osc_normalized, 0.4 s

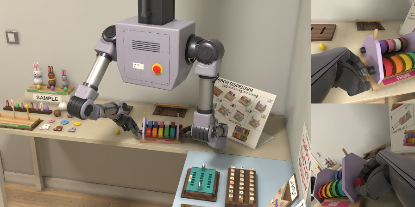R 321 -7 846, -24 93 -29, 93 31 20, 15, tips 15 28 124, 21 58 126, 5 58 126, -12 43 55, -28 40 51. L 210 222 847, 9 -58 -81, -91 -37 17, 20, tips 15 -29 124, 22 -65 126, 5 -64 125, -11 -40 66, -27 -38 59. Base. Camera -1440 -724 1849, 82 41 -40, 45 -89 0

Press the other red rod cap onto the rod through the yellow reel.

[-0.012, 0.027, -0.003, 0.000, 0.000, 0.000, 0.99, -0.001, 0.009, -0.007, 0.000, 0.000, 0.000, 0.000, 0.000, 0.000, 0.000, 0.000, 0.000, 0.000, 0.000, 0.000, 0.002, -0.003, 0.000, 0.000, 0.000, 0.000, 0.59, 0.000, 0.000, 0.000, 0.000, 0.000, 0.000, 0.000, 0.000, 0.000, 0.000, 0.000, 0.000, 0.000, 0.000, 0.000, 0.000, 0.000, 0.000]
